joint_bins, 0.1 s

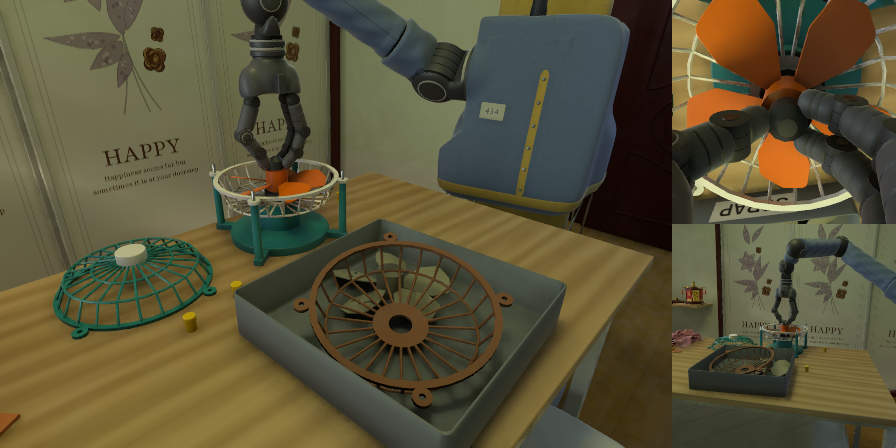R joints 137 41 -127 108 -77 30 -9, 722 -298 161, 0 0 -100, -93 38 0, 17, tips 0 -21 176, 15 19 178, -15 19 177. Torso joints 459. Base. Camera 1295 236 384, -75 -51 -43, -56 83 -1

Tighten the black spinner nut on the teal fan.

129 128 125 129 131 128 148 4 128 128 128 128 128 128 128 128 128 128 128 128 128
